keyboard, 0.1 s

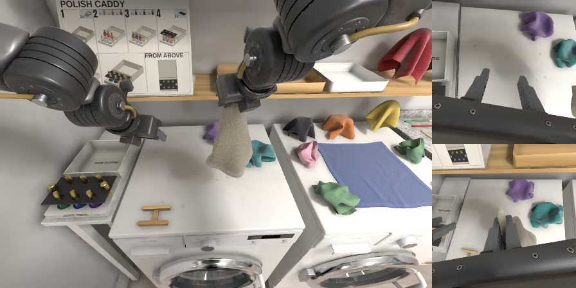R 33 218 405, -25 70 67, 94 0 34, 8. L -179 323 402, 12 79 60, 98 0 -19, 50. Base. Head -3 41. Camera 557, 0 66 75, 100 0 0

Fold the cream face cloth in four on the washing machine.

R> d1 x1
